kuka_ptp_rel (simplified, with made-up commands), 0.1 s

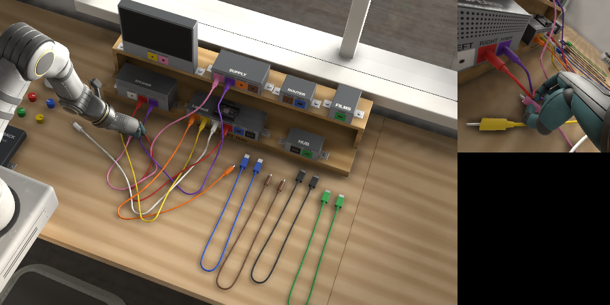R joints 15 47 10 117 -102 39 172, 461 -128 787, 22 3 -98, 15 -99 0, 0, tips 15 29 90, 15 47 92, 6 37 53. Torso joints 581. Base. Camera -362 -688 2160, 53 19 -83, 39 -92 4

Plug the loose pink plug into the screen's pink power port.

PTP_REL {A1 3.72, A2 -0.61, A3 2.83, A4 2.04, A5 -5.74, A6 0.40, A7 -0.16}
GRIP(0.0)
